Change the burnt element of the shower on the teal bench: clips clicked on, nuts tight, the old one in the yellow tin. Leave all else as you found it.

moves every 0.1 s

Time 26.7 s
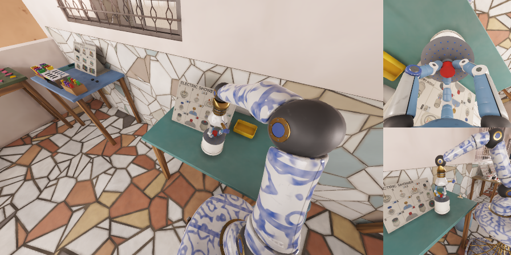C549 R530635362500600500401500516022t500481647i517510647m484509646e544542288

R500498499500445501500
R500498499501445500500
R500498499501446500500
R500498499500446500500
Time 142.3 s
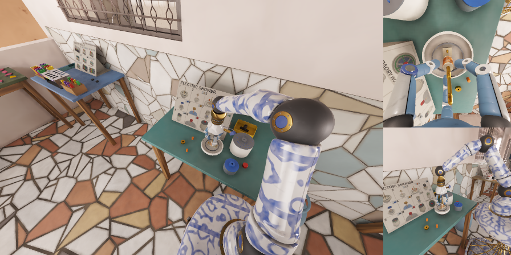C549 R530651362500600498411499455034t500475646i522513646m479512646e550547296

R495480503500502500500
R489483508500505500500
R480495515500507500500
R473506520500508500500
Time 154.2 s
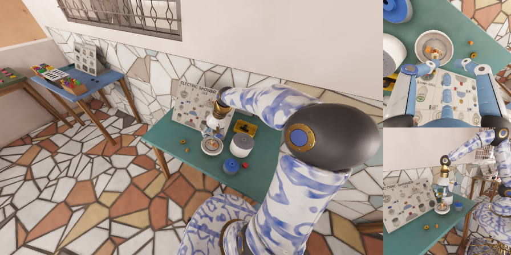C549 R521636359487599508416485552033t500475647i521512647m479512647e545539283

R459532500497512496500
R459533500497514496500
R460534500497515496500
R462534501497514496500e470518524
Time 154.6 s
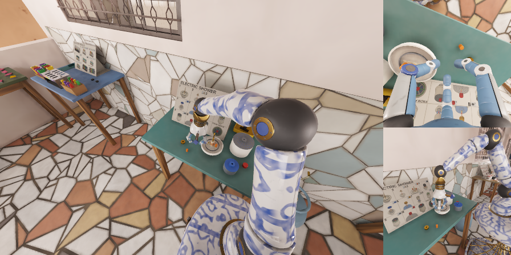C549 R504650360494600505427493568033t500475647i521512647m479512647e537545294

R467535501497513497500
R474534500497512497500
R485528500498510498500
R493520500499507499500
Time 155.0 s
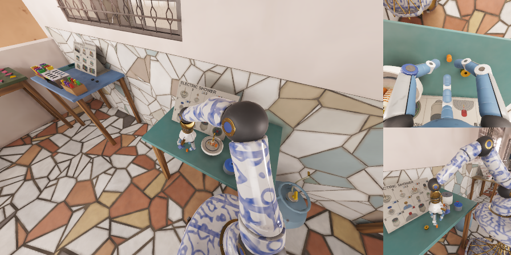C549 R493664360500600500440500580033t500475647i521512647m479512647e526554303

R498511499
hold
R500500500
hold
R500501500
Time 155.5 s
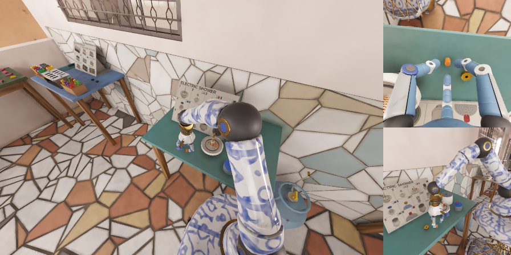C549 R492667360500600500443500582033t500475647i521512647m479512647e525555304

R500505500
R500510500
R499513500
R499512500
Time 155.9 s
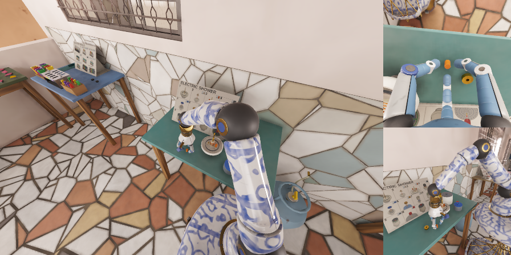C549 R492671360500600500443500582033t500475647i521512647m479512647e524557306

R499507499
hold
R500500500
hold
Rt500503500i497498500m503498500
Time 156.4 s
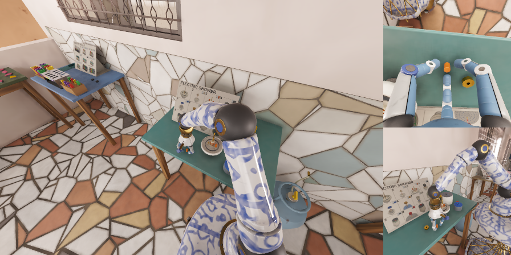C549 R491673360500600500443500582033t500475647i521512647m479512647e523558306

Rt500506500i495497500m505497500
hold
Rt500506500i495497500m505497500
Rt500505500i495497500m505497500
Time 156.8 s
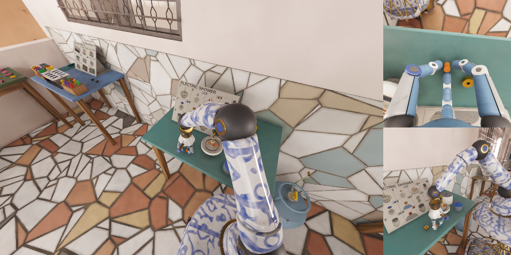C549 R491673360500600500443500582021t500481647i516510647m484509647e524558306

Rt500505500i495497500m505497500
Rt500506500i495497500m505497500
Rt500505500i495497500m505497500
Rt500501500i499499500m503498500
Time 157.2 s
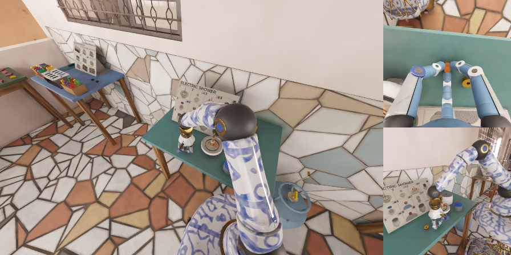C549 R491673360500600500443500582011t500487647i512507648m488507648e524558306

Rt500506497i491495495m508495495
Rt500512493i484491489m516491489
Rt500517490i479488485m521488485
R500499500m520489486
